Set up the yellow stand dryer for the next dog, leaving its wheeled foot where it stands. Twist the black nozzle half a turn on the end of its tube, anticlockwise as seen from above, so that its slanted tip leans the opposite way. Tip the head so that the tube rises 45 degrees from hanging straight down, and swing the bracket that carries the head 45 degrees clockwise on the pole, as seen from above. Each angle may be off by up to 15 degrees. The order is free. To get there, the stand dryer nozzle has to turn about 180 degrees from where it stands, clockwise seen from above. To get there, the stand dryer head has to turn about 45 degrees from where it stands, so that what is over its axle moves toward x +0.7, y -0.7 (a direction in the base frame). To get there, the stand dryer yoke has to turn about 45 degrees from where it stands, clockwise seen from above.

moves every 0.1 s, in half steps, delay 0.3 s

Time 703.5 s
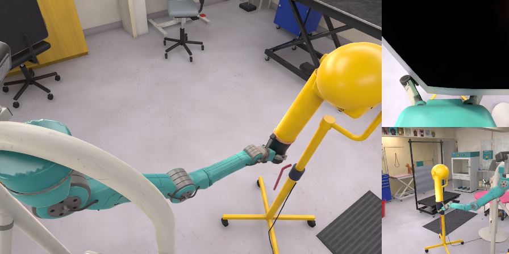C547 R618765451572554544562478425091

R419442450492498517500
R414430447492500517500
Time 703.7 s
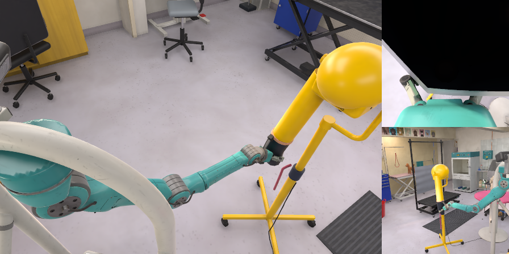C547 R612763446569559542563479426091

R412426446492500515500
R414420445495500512500
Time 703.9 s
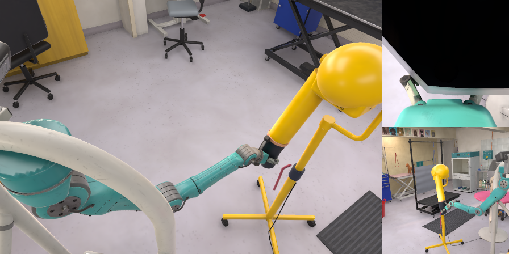C547 R603761441565565540565480427091

R414416447494500510500
R415408449494502510500
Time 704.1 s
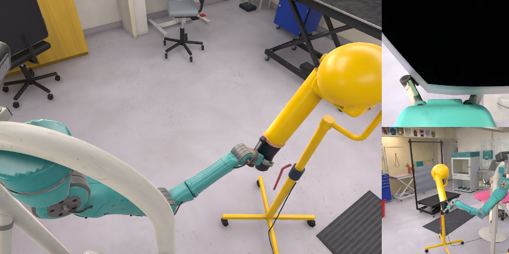C547 R593757434561570537566481427091

R416404453495502512500
R420402458492502515500
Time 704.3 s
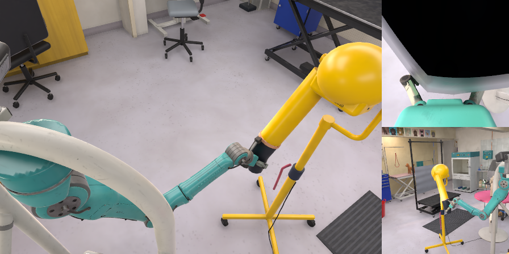C547 R584752428557574535567482428091

R428430466490504517500
R435432475492504517500
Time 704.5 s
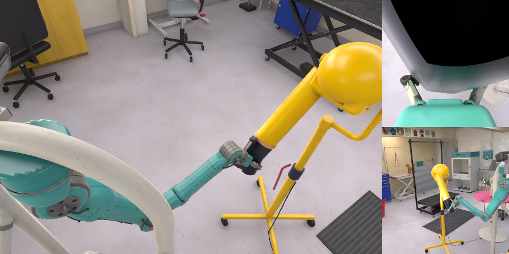C547 R575745423553578532567483428090

R433428477492504517500
R442432485496504514500
